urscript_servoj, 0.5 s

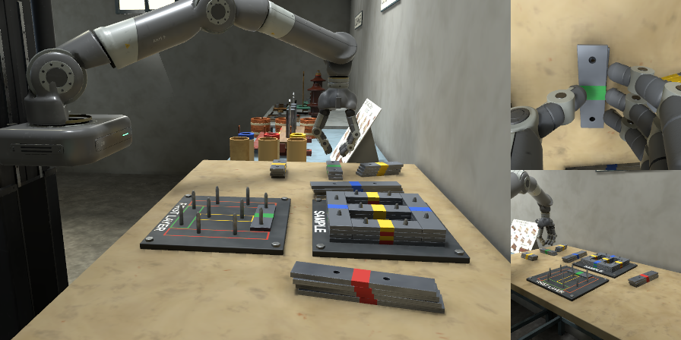R joints -27 61 9 49 -33 84 10, 699 374 77, 0 -1 -100, 100 -1 0, 20, tips 0 -23 176, 30 21 178, 0 21 178, -30 21 178. Torso joints 772. Base. Camera 633 -977 334, -13 96 -24, 99 13 -1
servoj([-0.4677, 1.0708, 0.1533, 0.8505, -0.5688, 1.4608, 0.1782])
rq_move(221)
set_thumb([0.000, -0.023, 0.176])
set_index([0.030, 0.021, 0.178])
set_middle([0.000, 0.021, 0.178])
set_ring([-0.030, 0.021, 0.178])
set_torso([0.772])
set_base([0.000, 0.000, 0.0000])

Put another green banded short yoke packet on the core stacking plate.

servoj([-0.4620, 1.0690, 0.1560, 0.8674, -0.5617, 1.4366, 0.1857])
set_base([0.000, 0.000, -0.0001])
